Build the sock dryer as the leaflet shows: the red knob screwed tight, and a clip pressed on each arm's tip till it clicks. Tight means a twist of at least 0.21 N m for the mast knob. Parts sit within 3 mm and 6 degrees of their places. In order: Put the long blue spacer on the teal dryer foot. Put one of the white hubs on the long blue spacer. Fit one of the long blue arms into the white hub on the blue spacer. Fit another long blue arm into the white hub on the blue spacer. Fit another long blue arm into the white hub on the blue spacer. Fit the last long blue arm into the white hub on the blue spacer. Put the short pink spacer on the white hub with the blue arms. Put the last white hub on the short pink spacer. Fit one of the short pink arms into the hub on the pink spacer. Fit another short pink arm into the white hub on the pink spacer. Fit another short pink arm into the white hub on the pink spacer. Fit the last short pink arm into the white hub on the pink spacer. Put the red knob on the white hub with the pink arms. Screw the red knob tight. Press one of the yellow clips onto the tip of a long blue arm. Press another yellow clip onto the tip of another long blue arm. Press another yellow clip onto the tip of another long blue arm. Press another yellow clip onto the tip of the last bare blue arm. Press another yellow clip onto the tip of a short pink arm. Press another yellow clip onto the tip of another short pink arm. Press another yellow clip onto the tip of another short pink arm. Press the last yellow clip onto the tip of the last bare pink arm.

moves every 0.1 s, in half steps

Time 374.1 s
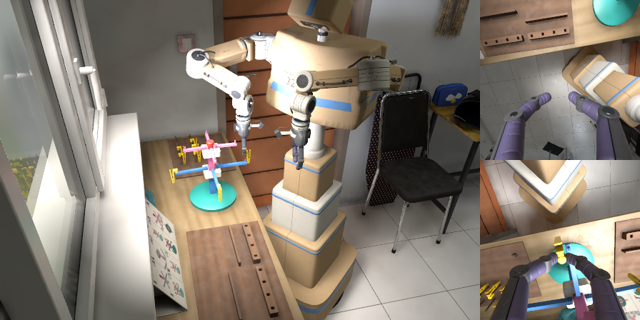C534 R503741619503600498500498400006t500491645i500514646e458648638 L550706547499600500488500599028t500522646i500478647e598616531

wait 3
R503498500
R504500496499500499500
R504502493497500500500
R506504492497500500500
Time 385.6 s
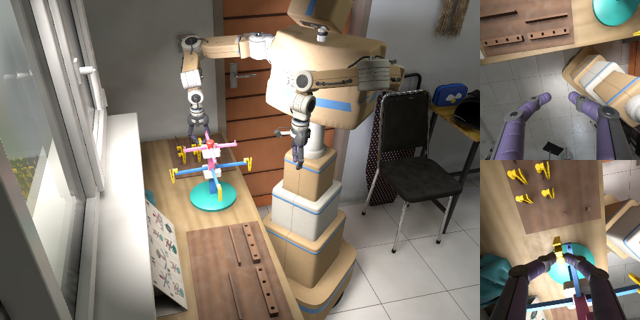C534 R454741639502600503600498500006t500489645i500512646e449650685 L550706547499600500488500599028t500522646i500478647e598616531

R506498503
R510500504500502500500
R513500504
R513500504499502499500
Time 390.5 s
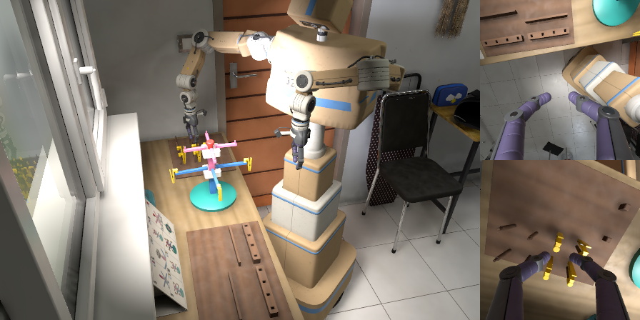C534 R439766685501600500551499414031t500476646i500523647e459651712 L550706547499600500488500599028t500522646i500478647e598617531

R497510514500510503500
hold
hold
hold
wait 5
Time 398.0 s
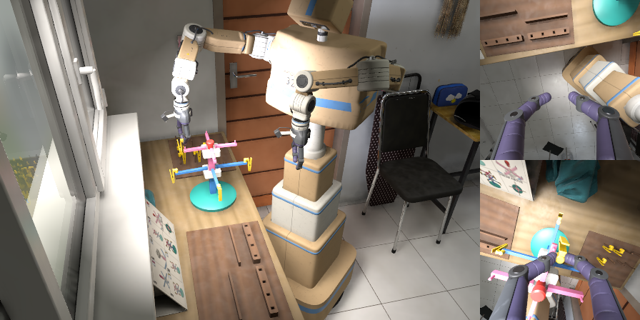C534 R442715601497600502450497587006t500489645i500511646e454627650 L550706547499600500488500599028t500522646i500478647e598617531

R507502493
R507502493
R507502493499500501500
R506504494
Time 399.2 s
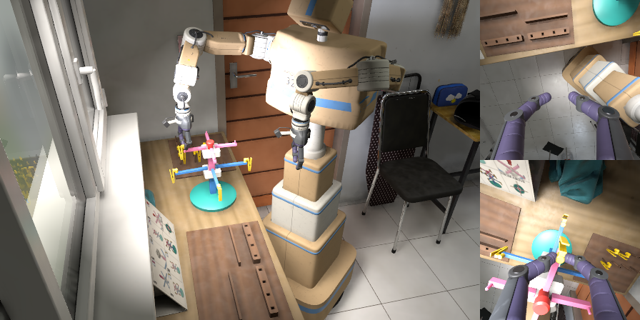C534 R443721599496600500449498586006t500489645i500511646e455630648 L550706547499600500488500599028t500522646i500478647e598616531

R503506500
R503506500
R504504501
hold
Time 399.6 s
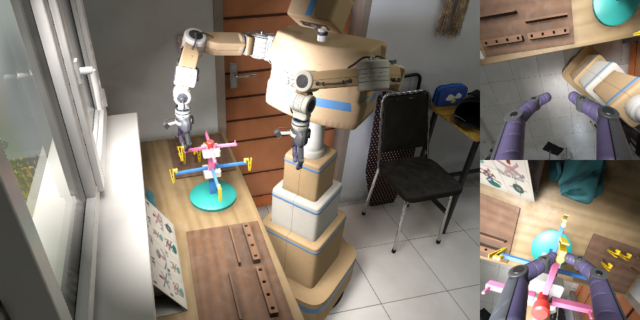C534 R443722599496600500449498586006t500489645i500511646e454631647 L550706547499600500488500599028t500522646i500478647e598616531

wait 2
Rt500518491i500473485
R504496501t500502499i500497499
Rt500498500i500502500
Rt500496500i500503500
R504496501t500491500i500508500
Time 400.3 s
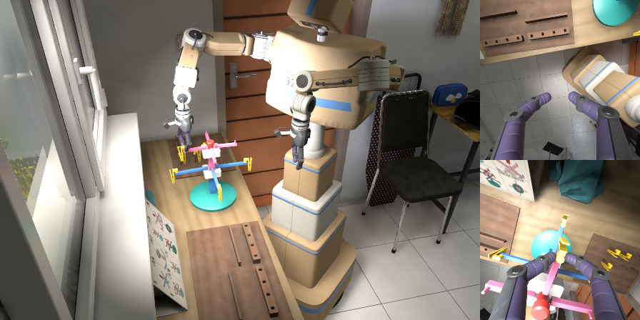C534 R443722599496600500449498586012t500486646i500514647e454631648 L550706547499600500488500599028t500522646i500478647e598616531

R504492501t500489500i500510500
R506476500t500493500i500508500
R506462503500504500500i500503500
R507452513500520500500
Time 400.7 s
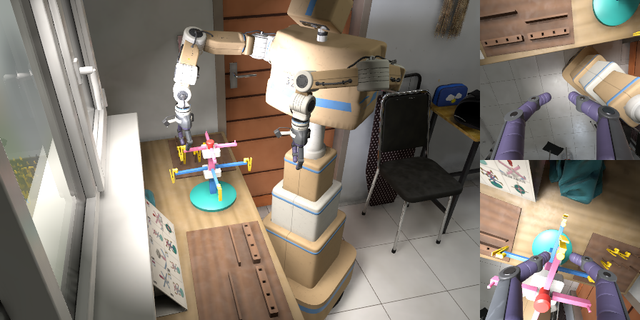C534 R443718599496600500450498587030t500476646i500523647e455629648 L550706547499600500488500599028t500522646i500478647e598616531

R508452526500542500500e500470520
R508462543500568500500e497472531
R508480554499584499500e492482538
R506494564500594497500e488494548
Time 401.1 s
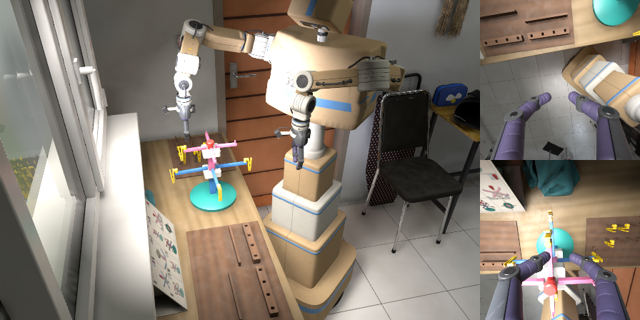C534 R444712607497600501491499600030t500476646i500523647e453623656 L550706547499600500488500599028t500522646i500478647e598617531

R503504567500598497500e487506549
R499518571501598499500
R498526569500596500500
R496536573500598500500
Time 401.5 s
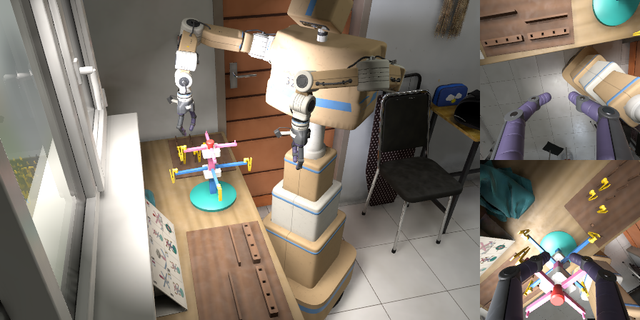C534 R444715621499600502558499582030t500476646i500523647e450627669 L550706547499600500488500599028t500522646i500478647e598617531

R496544573500594500500
R495552575500596500500
R493560576500596500500
R493566573500596500500
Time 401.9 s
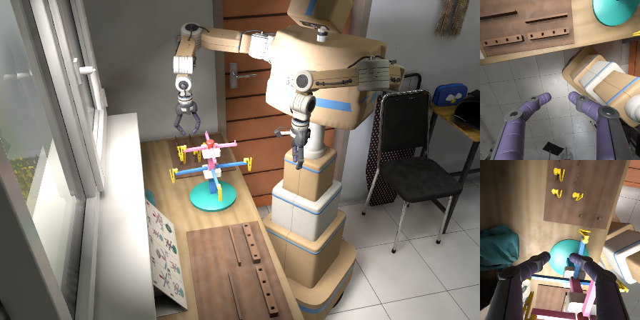C534 R442726636501600502596499526030t500476646i500523647e449636683 L550706547499600500488500599028t500522646i500478647e598617531

R495572575499596501500
R496572571499596501500
R499574571499598501500
R499572568499596501500
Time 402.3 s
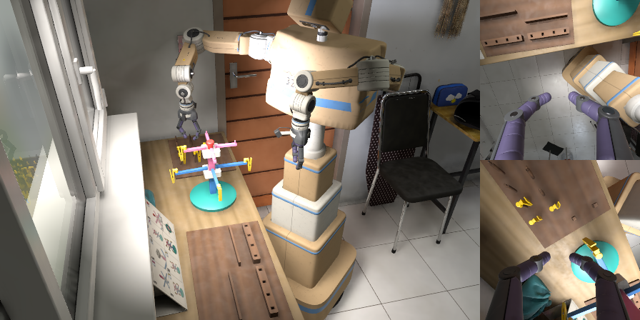C534 R441742651501600501591499458030t500476646i500523647e451644695 L550706547499600500488500599028t500522646i500478647e598617531

R502572565499596501500
R503568561499594501500
R506566558500594503500
R508558554500588503500
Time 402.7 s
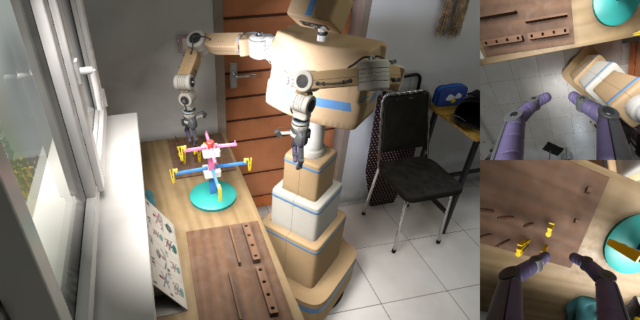C534 R441758664501600500543500410030t500476646i500523647e454650701 L550706547499600500488500599028t500522646i500478647e598617531

R508546543499574501500
R507534533499556501500
R507522521500538500500
R506508511500518500500
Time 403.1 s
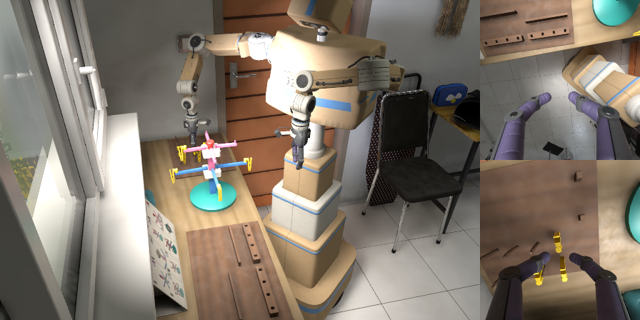C534 R442766671500600500501500400030t500476646i500523647e455653703 L550706547499600500488500599028t500522646i500478647e598617531

R503500503
hold
hold
hold
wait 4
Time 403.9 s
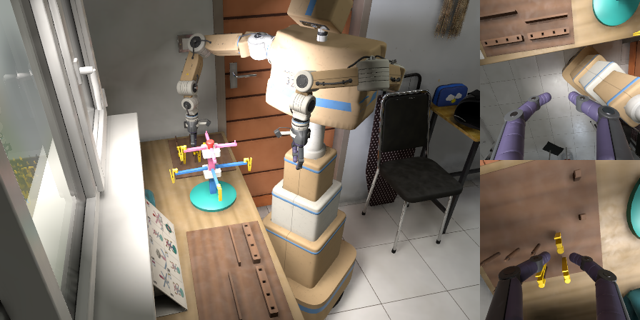C534 R442767672500600500500500400030t500476646i500523647e455653703 L550706547499600500488500599028t500522646i500478647e598617531

R503506500
R503516500501502501500
R501526499
R501530499
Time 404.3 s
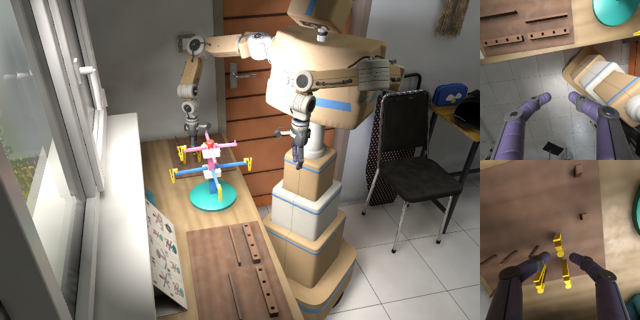C534 R442772671500600500499500400030t500476646i500523647e454655701 L550706547499600500488500599028t500522646i500478647e598617531

R503526500
R503518500
hold
R503500500
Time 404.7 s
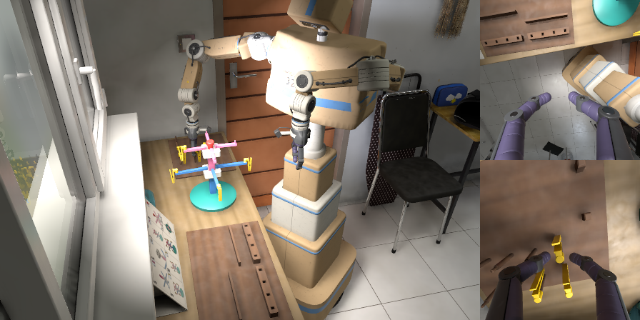C534 R442775671500600500499500400030t500476646i500523647e453657698 L550706547499600500488500599028t500522646i500478647e598617531

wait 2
Rt500504500i500495500
hold
Rt500504500i500495500
Rt500504500i500495500
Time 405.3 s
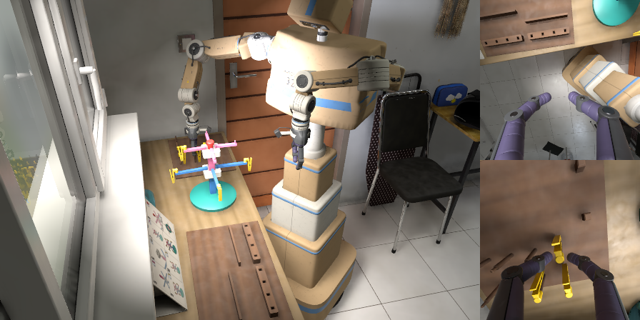C534 R442775671500600500499500400022t500480646i500518647e453657698 L550706547499600500488500599028t500522646i500478647e598617531

Rt500504500i500495500
Rt500504500i500495500
Rt500504501i500495500
Rt500504501i500495500
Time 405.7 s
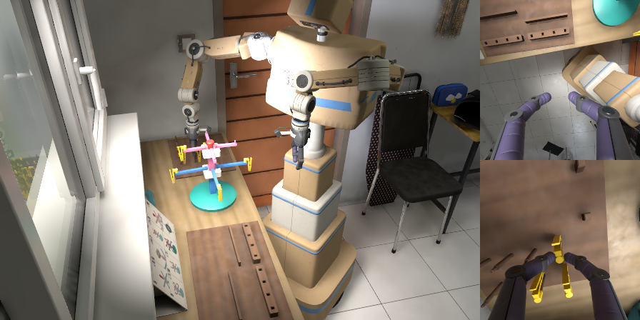C534 R442775671500600500499500400012t500485646i500513647e453657698 L550706547499600500488500599028t500522646i500478647e598617531

Rt500501500i500498499
Rt500512494i500481491
Rt500524486i500465478
Rt500531480i500457467
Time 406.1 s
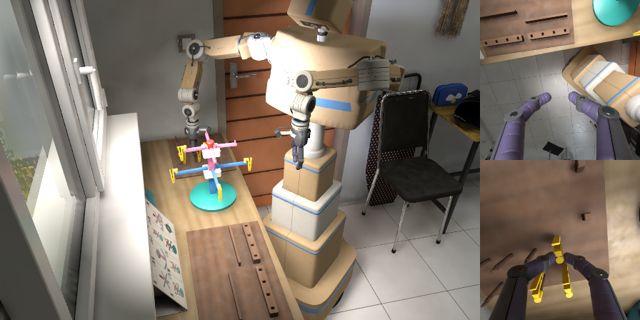C534 R442775671500600500499500400008t500487645i500511646e453657698 L550706547499600500488500599028t500522646i500478647e598617531

Ri500457468
Rt500529482
R503488500i500456468
R503474500t500528483
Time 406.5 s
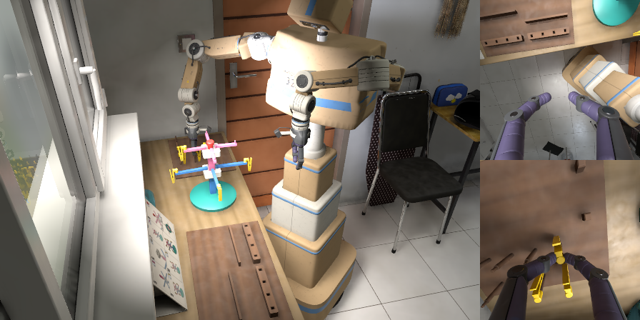C534 R442775671500600500499500400006t500489644i500511646e454657698 L550706547499600500488500599028t500522646i500478647e598617531

R501460501
R503452503
R503448500500498500500
R501444496500494500500
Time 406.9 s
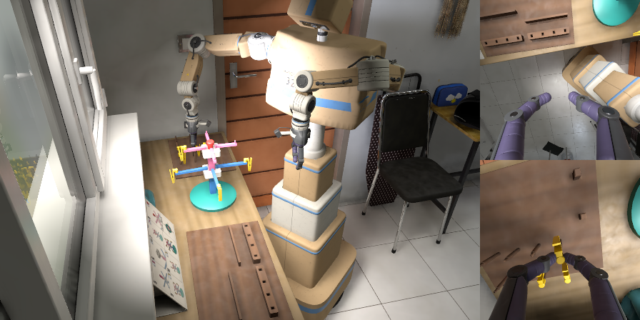C534 R442766671500600500499500400006t500488644i500511646e455652704 L550706547499600500488500599028t500522646i500478647e598617531

R500442486500478500500
R496438470500452500500
R495436458501430499500
R496432450501418499500
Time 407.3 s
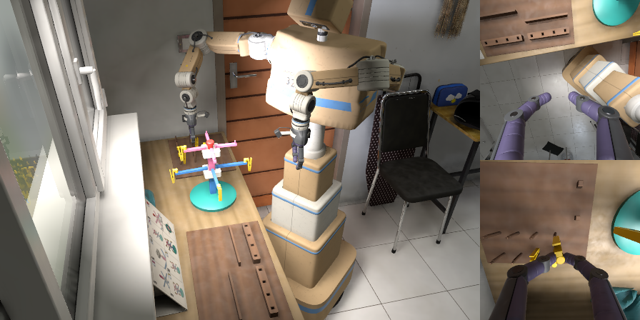C534 R441754666500600500529500404006t500489644i500511646e455649706 L550706547499600500488500599028t500522646i500478647e598617531

R501430446501410499500
R508430445501408499500
R511430445500406500500e482480462
R515434446500410500500e484478460
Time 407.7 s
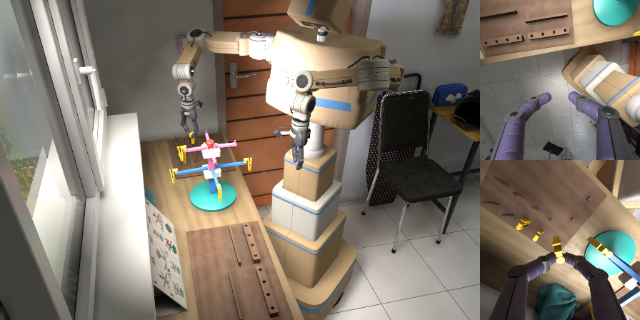C534 R441740655500600500582500442006t500489644i500511646e453646701 L550706547499600500488500599028t500522646i500478647e598617531

R518436446503410500500e485476453
R522436445503408500500e485472450
R525436445501408499500e488458448
R528436445501408499500e491444445
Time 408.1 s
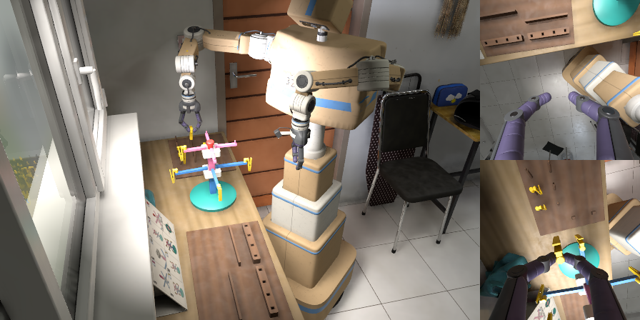C534 R445727643500600500600500506006t500489644i500511646e450639692 L550706547499600500488500599028t500522646i500478647e598617531

R529438447503410500500e495442441
R533440445503410500500e499442439
R536440445501410499500e504448443
R540440444500408500500e509444444
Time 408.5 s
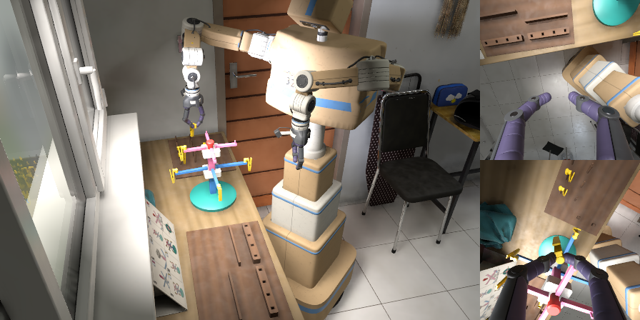C534 R450716633499600502581500559006t500489644i500511646e450627681 L550706547499600500488500599028t500522646i500478647e598617531

R542444445500410500500e515442444
R545446445500408500500e519444442
R546450447501410499500
R549450444501408499500
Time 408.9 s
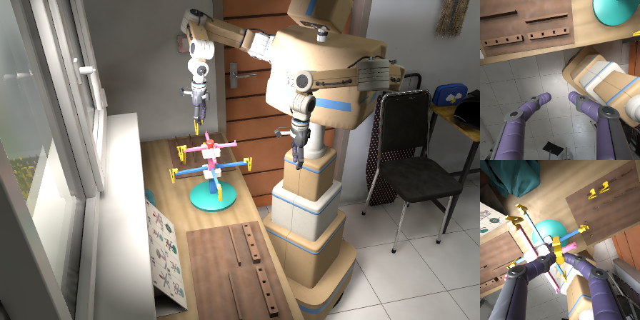C534 R458705621498600501527500596006t500489644i500511646e454616669 L550706547499600500488500599028t500522646i500478647e598617531

R550456443500410500500
R552460441500408500500
R555466441500408500500
R555474438500410500500e535470438
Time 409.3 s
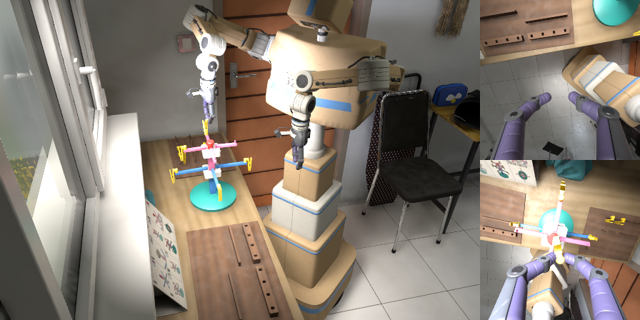C534 R469696607497600500454499589006t500489644i500511646e459609657 L550706547499600500488500599028t500522646i500478647e598617531

R555486438500410500500
R550498437500410500500
R545520431499410501500
R535548430499414501500
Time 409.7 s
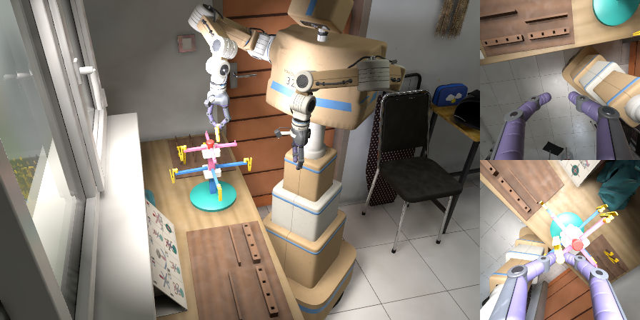C534 R479696593497600499410498543006t500489644i500511646e466606643 L550706547499600500488500599028t500522646i500478647e598617531

R519568437499426499500
R504576449499446499500
R492568466497468500500
R489548483497484500500
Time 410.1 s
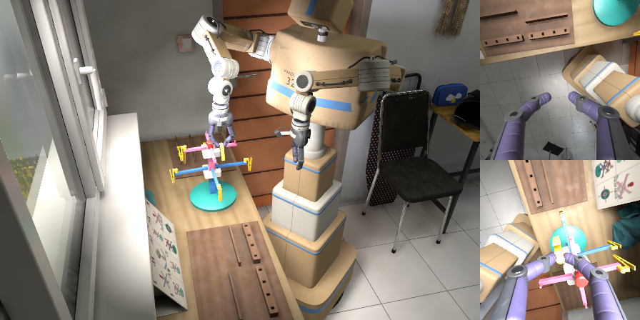C534 R481710582498600499400498504006t500489644i500511646e470615631 L550706547499600500488500599028t500522646i500478647e598616531

R493528493497492500500
R497510500
hold
hold
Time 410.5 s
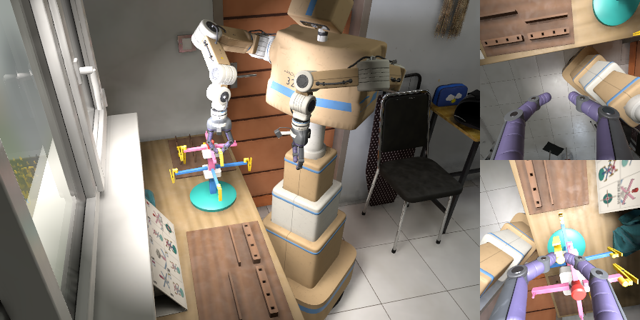C534 R479714581498600497400498500006t500489644i500511646e469618630 L550706547499600500488500599028t500522646i500478647e598616531

hold
hold
R500498503
hold
hold
hold
R503498503i500456467
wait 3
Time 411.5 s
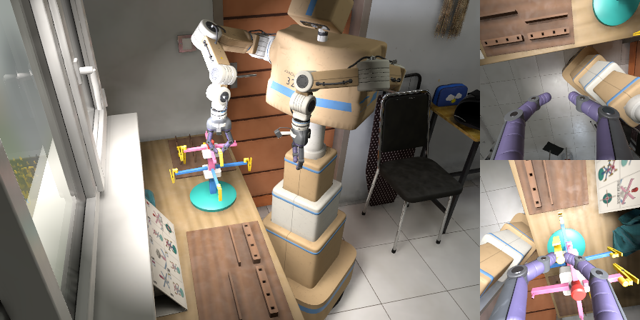C534 R479715581498600497400498500006t500489644i500511646e469618630 L550706547499600500488500599028t500522646i500478647e598616531

hold
R500498500
R497500500500500503500
R493500498
R492502497499500504500
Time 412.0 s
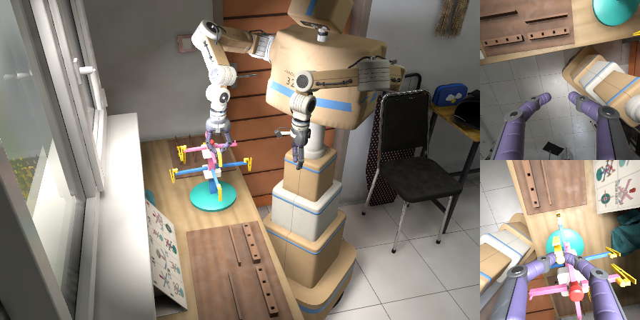C534 R478715580497600497400497500006t500489644i500511646e469618630 L550706547499600500488500599028t500522646i500478647e598616531

R492502497499498504500
R493502498
R492502500500500503500
R492502500500500503500
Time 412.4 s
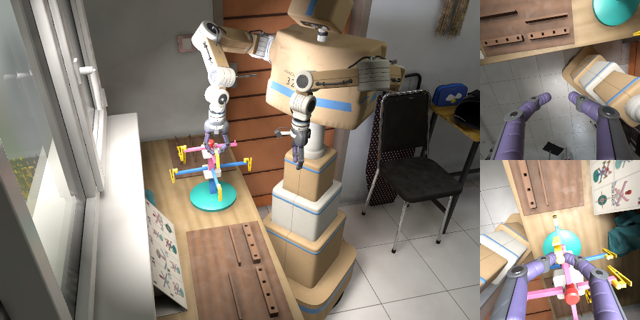C534 R476716580495600497400495499006t500489644i500511646e470618629 L550706547499600500488500599028t500522646i500478647e598616531

R493502498500500503500
R496504499500500503500
R497506500
R500508500
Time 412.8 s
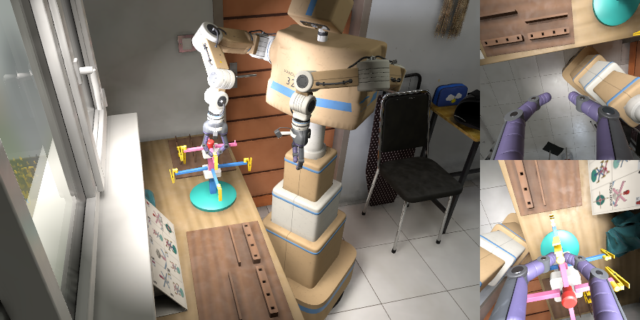C534 R474718579494600497400494499006t500489644i500511646e470619628 L550706547499600500488500599028t500522646i500478647e598616531

R501508501
R501510501
R503510503
R503510503
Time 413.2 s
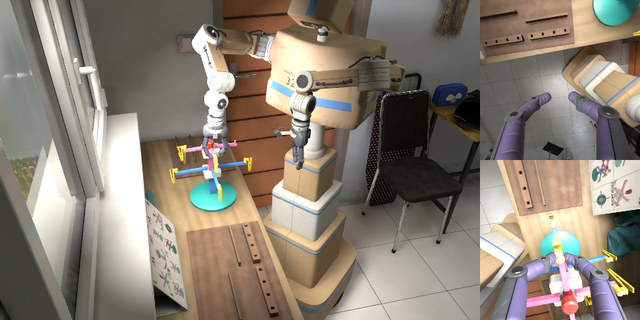C534 R474720579494600497400494499006t500489644i500511646e470621627 L550706547499600500488500599028t500522646i500478647e598616531

R503508503
R501508501
R501506501
R501502501
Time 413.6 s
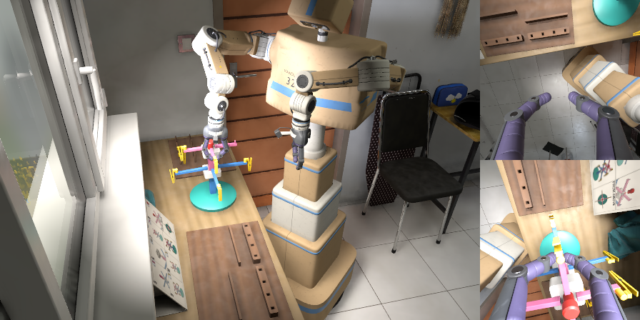C534 R474722579493600497400493499006t500489644i500511646e470622627 L550706547499600500488500599028t500522646i500478647e598616531

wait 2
Rt500516493i500472485
Rt500502499i500497499
Rt500498500i500502500
R503496503t500497500i500504500
Rt500491500i500509500
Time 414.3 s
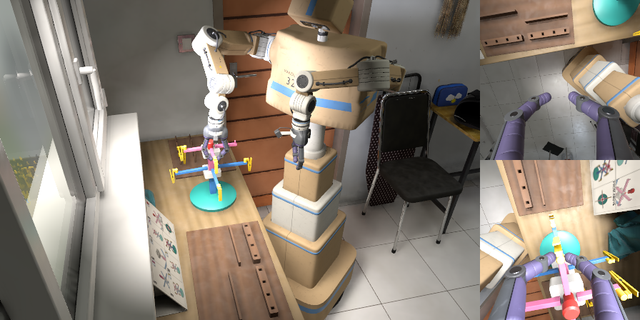C534 R474722579494600497400493499013t500485645i500515646e470623627 L550706547499600500488500599028t500522646i500478647e598617531

R501492501t500489501i500510500
R503478503t500493501i500507500
R501462507499502501500
R491452523500520500500
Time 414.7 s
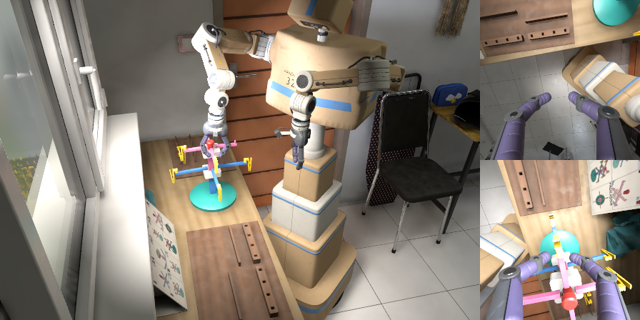C534 R474717580493600497400493501030t500476646i500523646e470620628 L550706547499600500488500599028t500522646i500478647e598616531

R477450539500542500500
R461460560501568499500
R451472576501586499500
R448486581501592499500
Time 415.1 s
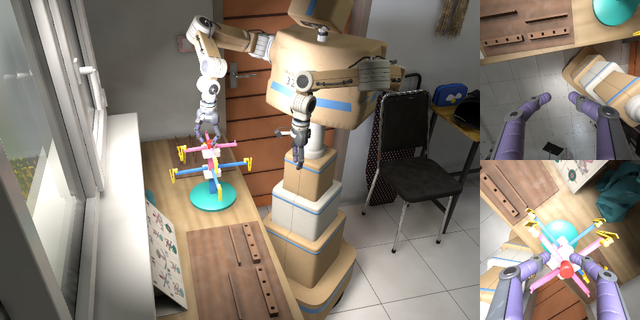C534 R466710593493600500414494550030t500476646i500523646e463616639 L550706547499600500488500599028t500522646i500478647e598616531

R448494581501594499500
R452502580501596499500
R454510581500598500500
R458518577500594500500
